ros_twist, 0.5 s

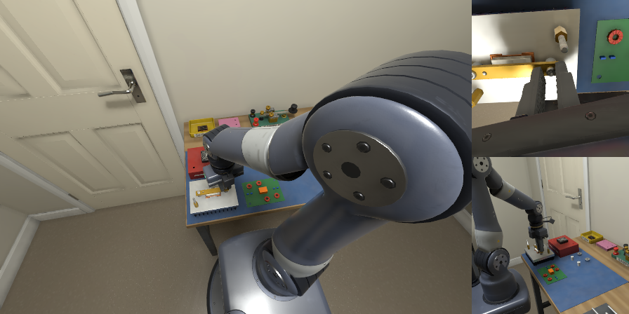R 309 126 74, 0 -1 -100, 25 -97 1, 15. Base. Camera 14 141 624, 60 -10 -80, -17 -99 0

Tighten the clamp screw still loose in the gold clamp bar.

twist: {linear: {x: 0.000, y: 0.000, z: 0.001}, angular: {x: 0.00, y: 0.00, z: 0.01}}
gripper: {position: 0.000}
cmd_vel: {linear: {x: 0.000, y: 0.000}, angular: {z: 0.000}}
